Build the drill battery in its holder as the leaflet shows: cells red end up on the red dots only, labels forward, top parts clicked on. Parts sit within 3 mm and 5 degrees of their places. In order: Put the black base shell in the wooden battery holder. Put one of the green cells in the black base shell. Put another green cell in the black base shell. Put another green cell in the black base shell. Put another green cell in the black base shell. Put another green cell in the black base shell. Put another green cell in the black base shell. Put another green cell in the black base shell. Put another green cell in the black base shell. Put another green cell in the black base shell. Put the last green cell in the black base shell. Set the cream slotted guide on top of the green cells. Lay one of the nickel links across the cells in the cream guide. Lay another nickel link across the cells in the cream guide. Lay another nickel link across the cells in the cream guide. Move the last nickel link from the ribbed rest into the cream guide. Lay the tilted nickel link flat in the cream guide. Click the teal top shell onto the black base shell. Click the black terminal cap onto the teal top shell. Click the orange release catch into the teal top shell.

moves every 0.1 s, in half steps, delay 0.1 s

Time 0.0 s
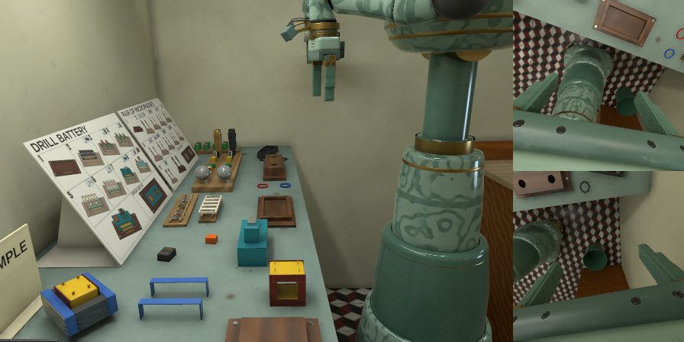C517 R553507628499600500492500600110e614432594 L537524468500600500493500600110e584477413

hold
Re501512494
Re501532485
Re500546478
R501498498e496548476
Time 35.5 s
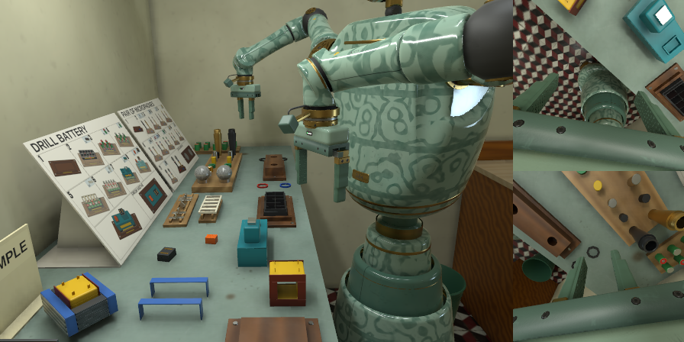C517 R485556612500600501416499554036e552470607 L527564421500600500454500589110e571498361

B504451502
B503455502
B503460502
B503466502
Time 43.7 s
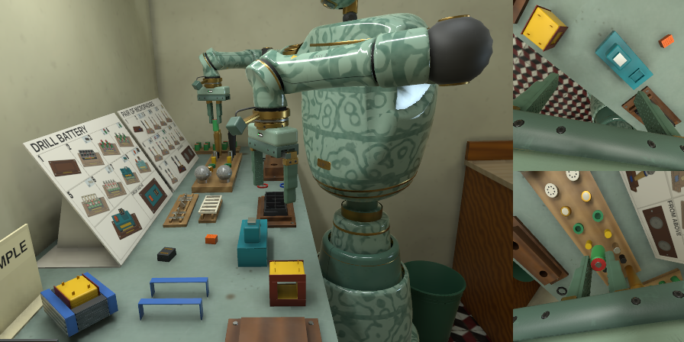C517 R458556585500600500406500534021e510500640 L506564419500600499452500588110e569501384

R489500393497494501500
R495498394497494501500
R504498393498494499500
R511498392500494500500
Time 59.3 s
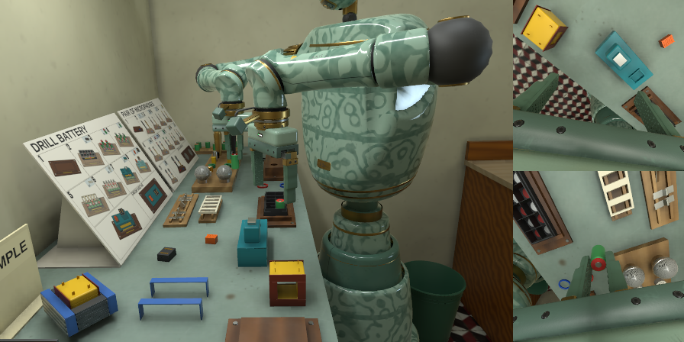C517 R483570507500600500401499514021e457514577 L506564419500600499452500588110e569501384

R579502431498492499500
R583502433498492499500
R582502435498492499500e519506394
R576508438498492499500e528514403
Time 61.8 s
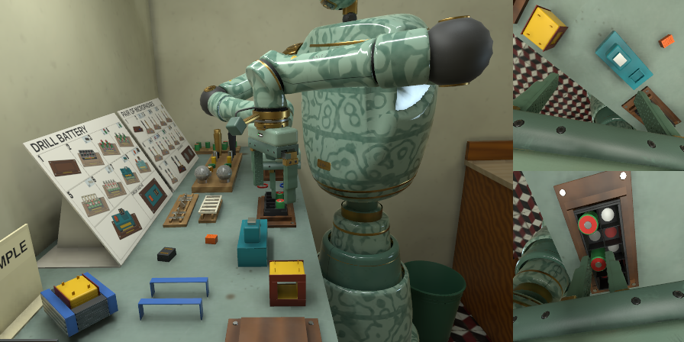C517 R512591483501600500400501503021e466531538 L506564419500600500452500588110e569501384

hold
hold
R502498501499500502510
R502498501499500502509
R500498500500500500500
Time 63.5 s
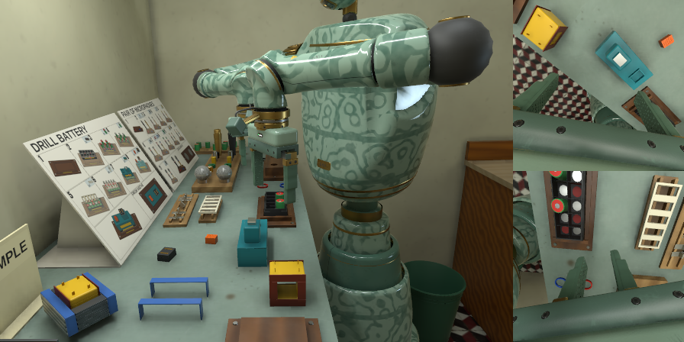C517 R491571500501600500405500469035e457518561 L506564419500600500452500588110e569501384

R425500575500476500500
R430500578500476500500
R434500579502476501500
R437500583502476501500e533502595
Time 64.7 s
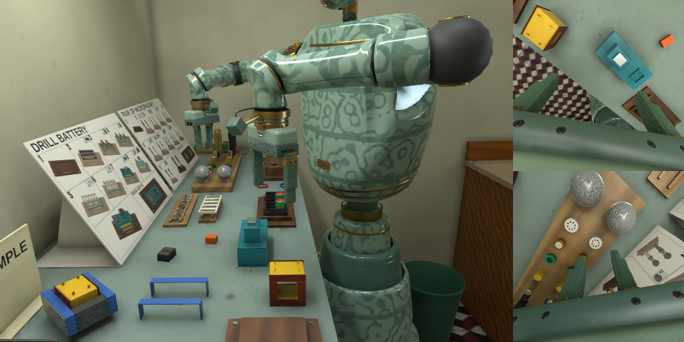C517 R451572555501600500436500423035e479513620 L506564419500600500452500588110e569501384

R480538542500480500500
R491536518502486501500
R497518505
hold
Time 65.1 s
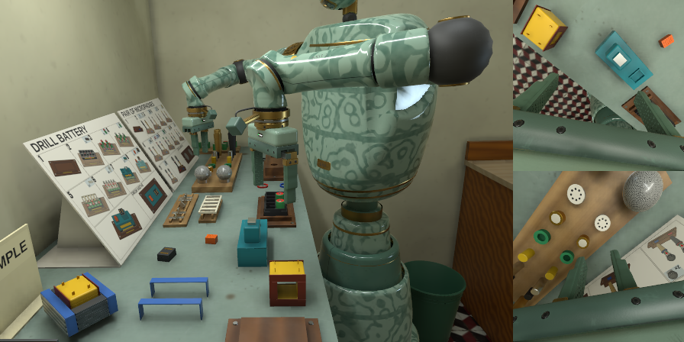C517 R447579563501600500447501415035e483511625 L506564419500600500452500588110e569501384

hold
B500499500
B497494500
B491485500
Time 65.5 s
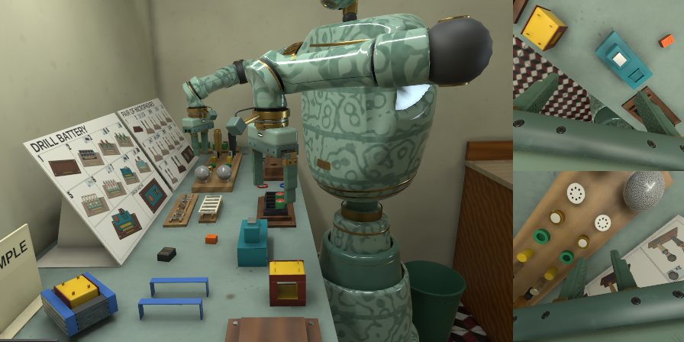C517 R447579564501600501446501416035e483512625 L506564419500600500452500588110e569501384

B486476500
B484471499
B484471499
B485474500
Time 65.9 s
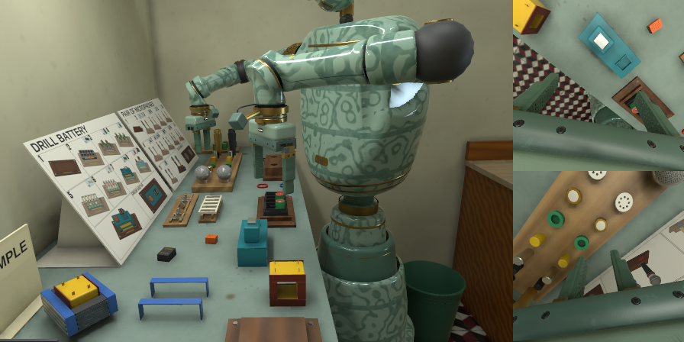C517 R448579577501600500446501416035e483512636 L506563432500600499453500588110e569501395

B489481500
hold
hold
R499498493500500500500
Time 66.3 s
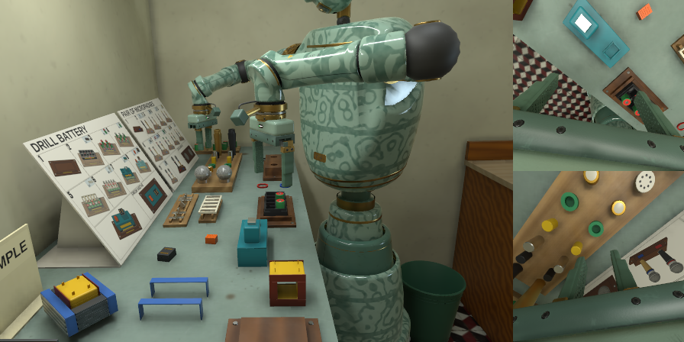C517 R448579584501600500446500416035e484512645 L506563440500600499453501588110e569501405

hold
hold
hold
hold
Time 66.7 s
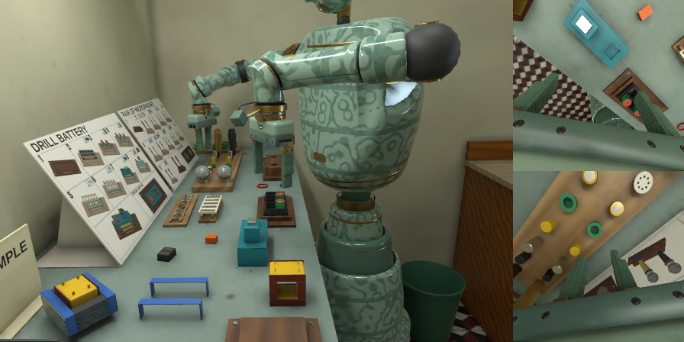C517 R448579584501600500446500416035e484512645 L506564439500600499453500588110e569501405

R493498523
R487498551
R481500577
R476500593
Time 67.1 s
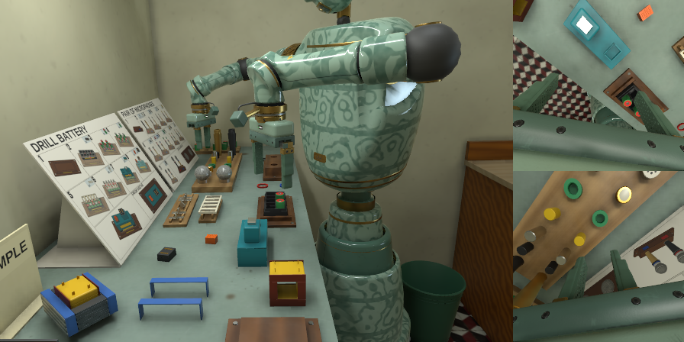C517 R446578591501600500446500416035e486510647 L506564439500600500453500588110e569501404

R473498600
R473498604
R473498604
R473500604
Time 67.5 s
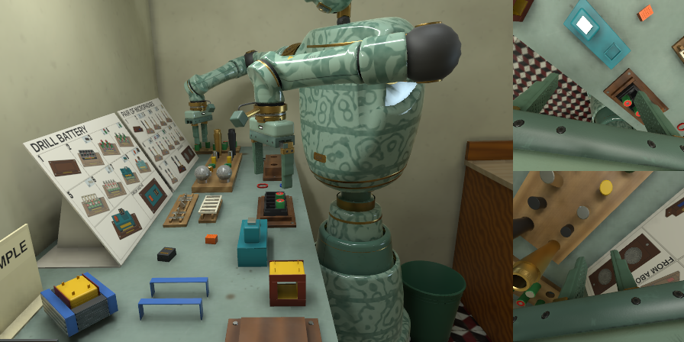C517 R439578616501600500446500416035e496501654 L506564439500600500453500588110e569501404

R473500604
R473498604
R474498603
R474500603
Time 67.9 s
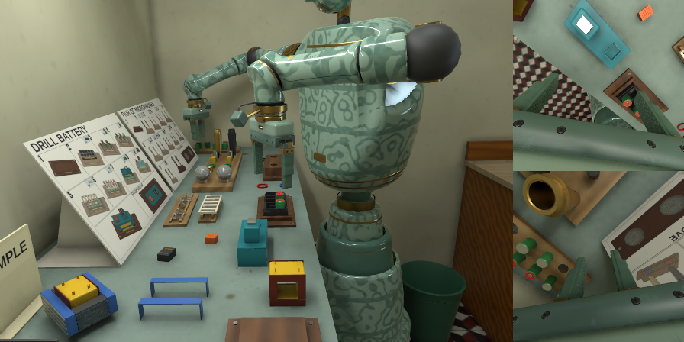C517 R433578637501600500446500416035e498499655 L506564439500600500453500588110e569501404

R474502598
R475504590
R483516563
R491526533
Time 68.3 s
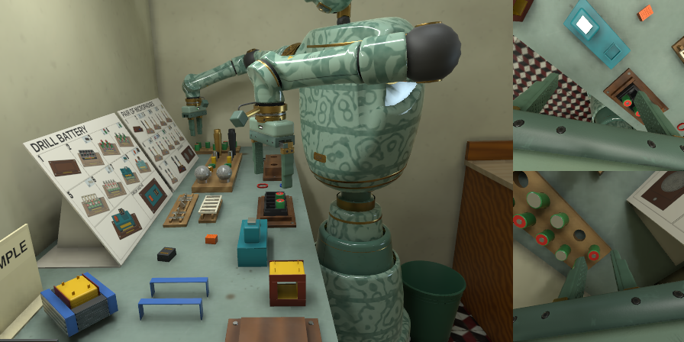C517 R428579657501600500446500416035e496501654 L506564439500600500453500588110e569501404

R496524514
R498516504
hold
hold
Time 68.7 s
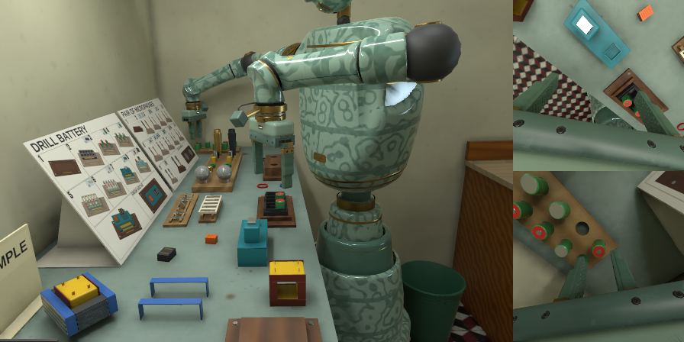C517 R427584660501600500446500416035e494504653 L506564439500600500453500588110e569501404

hold
R500520500499500502500
R500538500
R500540500499500502500
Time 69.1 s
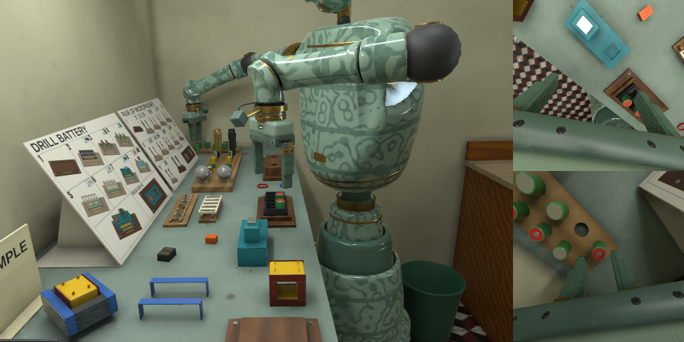C517 R427587660500600500446500416035e494505653 L506564439500600500453500588110e569501404

R501534498
R502522501
R500512500
R501506498
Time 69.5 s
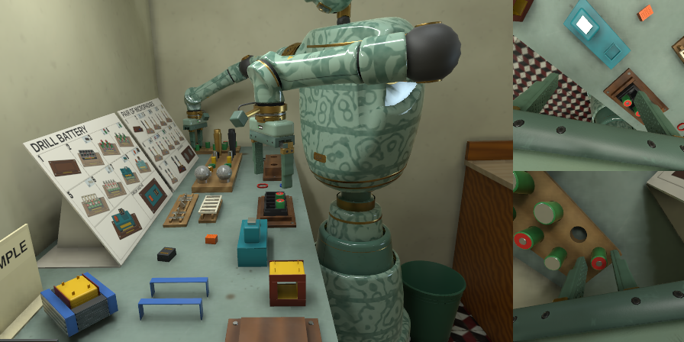C517 R427594660499600500446499416035e492507651 L506564439500600500453500588110e569501404

hold
hold
hold
R500498500500498500465
hold
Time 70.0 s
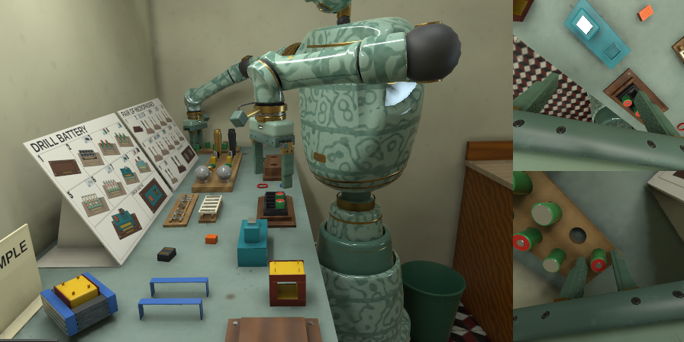C517 R427594660499600500446499416035e492508651 L506564439500600500453500588110e569501404

hold
hold
R502488501
R502468501
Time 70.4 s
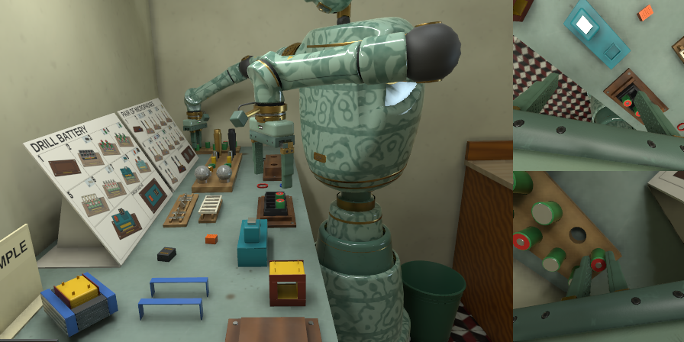C517 R427594660499600500447499415021e492508651 L506564439500600500453500588110e569501404

R500442500
R500420500500496500500
R503406495500492500500
R508400484500492500500e530474516
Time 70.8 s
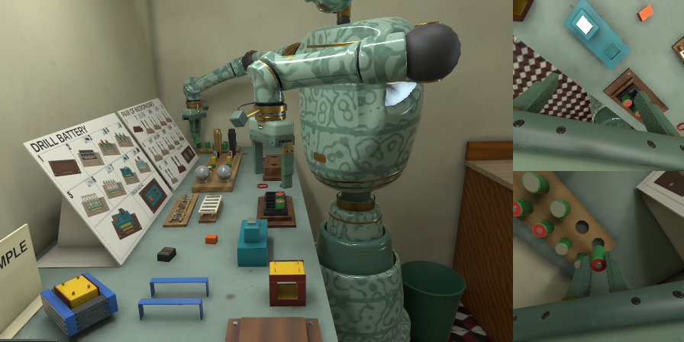C517 R427580660499600500449499414021e495503653 L506564439500600499453500588110e569501404

R517414459500490500500
R529444430499490497500
R536470409499490497500
R541488400498490499500
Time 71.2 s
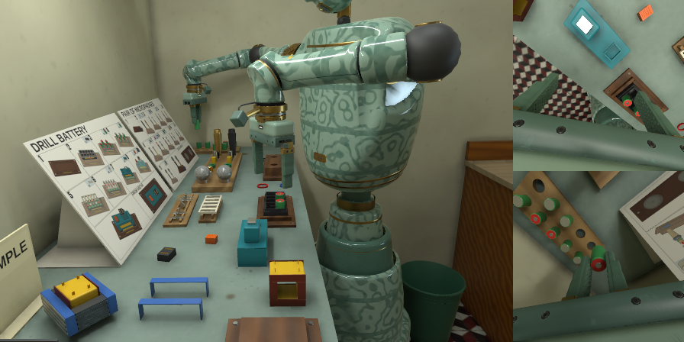C517 R431564649499600500455500411021e502497657 L506564439500600499453500588110e569501404

R542498398498492499500
R542502396499492497500
R541500395499492497500
R542500396498492499500
